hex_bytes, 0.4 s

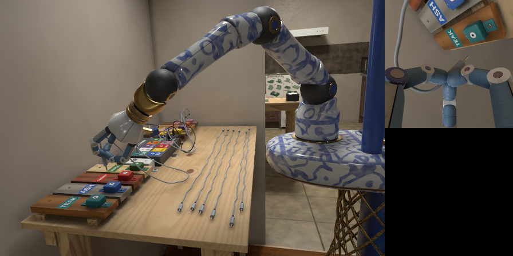R -247 215 666, -69 69 20, 5 33 -94, 1, tips 0 -10 133, 6 3 130, -8 6 133. Base. Camera 395, -1 23 97, 100 6 0

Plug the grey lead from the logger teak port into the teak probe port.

87F869A9A82E7A3769FFF80080C7F8800800800800800800800800800
